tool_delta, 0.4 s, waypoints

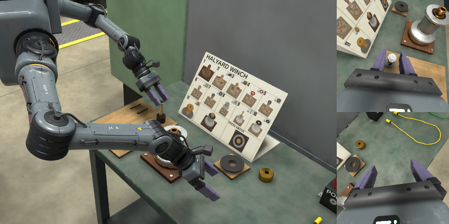R 170 892 834, 71 71 -4, -5 0 -100, 94. L 1 928 1332, 59 64 -49, -64 0 -77, 38. Base. Camera 1050, 2 60 80, 100 -3 0

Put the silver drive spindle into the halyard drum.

R501499499500500500500 L501499500499500501462 B500500500
